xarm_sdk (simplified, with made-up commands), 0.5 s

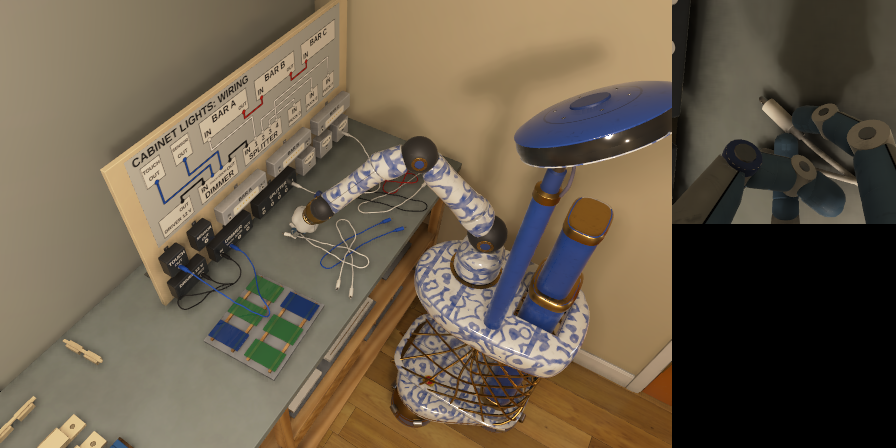R 625 182 21, 56 -14 -82, -79 22 -57, 21, tips 0 28 100, 13 8 147, -10 8 146. Base. Camera -131 1059 1360, 37 -54 -76, -83 -56 0
arm.set_servo_cartesian([624.6, 182.2, 21.3, -144.9, 0.8, -105.2])
arm.set_gripper_position(128)
arm.move_thumb(0.0, 28.2, 100.5)
arm.move_index(13.5, 7.7, 147.2)
arm.move_middle(-9.9, 7.6, 145.8)
base.move(0.0, 0.0, 0.0)

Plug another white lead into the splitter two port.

arm.set_servo_cartesian([624.3, 184.4, 19.1, -145.0, 0.2, -105.1])
arm.set_gripper_position(207)
arm.move_thumb(0.0, 28.3, 102.6)
arm.move_index(13.3, 7.6, 147.2)
arm.move_middle(-28.5, 13.1, 151.0)
base.move(0.2, 0.0, 0.0)
